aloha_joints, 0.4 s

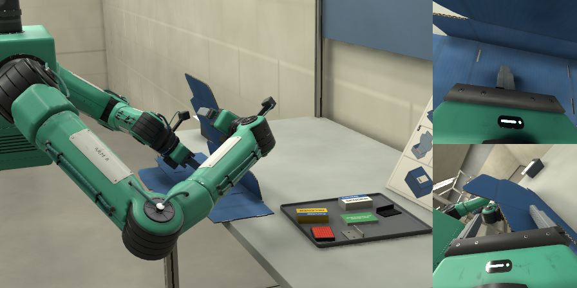R joints 39 45 -40 105 133 -58 -30, 535 -102 194, -8 99 -9, 78 1 -62, 110. L joints 52 32 -82 123 9 -94 85, 538 81 18, 73 3 -68, 3 -100 -1, 0. Torso joints 634. Base. Camera 35 -1687 602, 28 92 -27, 95 -30 -3
[0.911, 0.553, -1.430, 2.148, 0.157, -1.637, 1.475, 0.00, 0.673, 0.793, -0.695, 1.837, 2.315, -1.008, -0.522, 1.00, 0.634, 0.000, 0.000, 0.000]

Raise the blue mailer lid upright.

[0.907, 0.554, -1.430, 2.136, 0.175, -1.627, 1.472, 0.00, 0.553, 0.862, -0.670, 1.979, 2.257, -0.929, -0.657, 1.00, 0.632, 0.000, 0.000, 0.000]
